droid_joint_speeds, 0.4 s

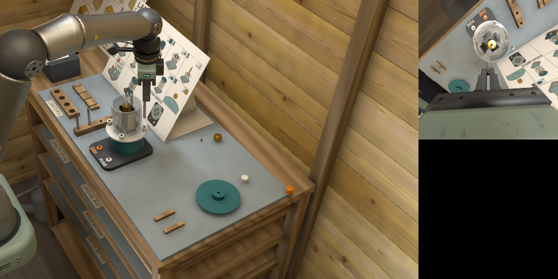R joints 34 20 48 93 -15 74 -134, 527 29 225, 0 0 -100, 50 87 0, 6. Torso joints 516. Camera -62 -975 1100, 48 58 -66, 81 -58 8

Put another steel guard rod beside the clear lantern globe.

[-0.02, 0.04, -0.02, 0.11, -0.04, -0.14, 0.04, 1.00, 0.000]
